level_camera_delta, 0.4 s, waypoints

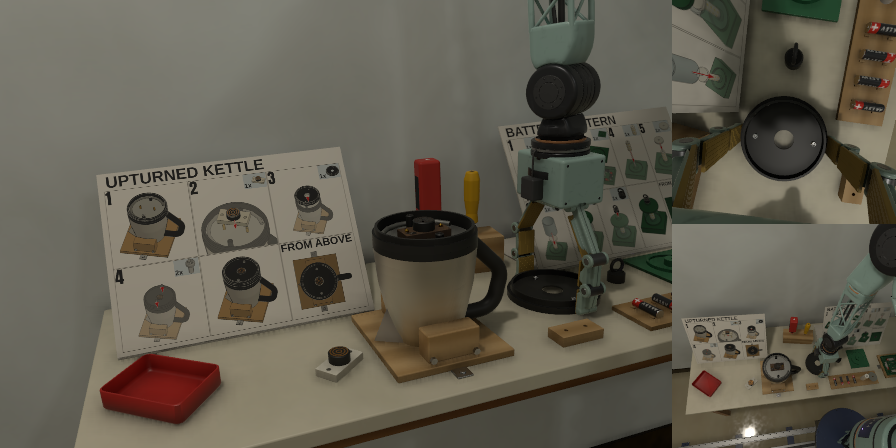R 349 422 902, 0 100 0, 29 0 -96, 151. Camera 1194, -2 29 96, 100 7 0

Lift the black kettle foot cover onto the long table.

R500500500500500500517
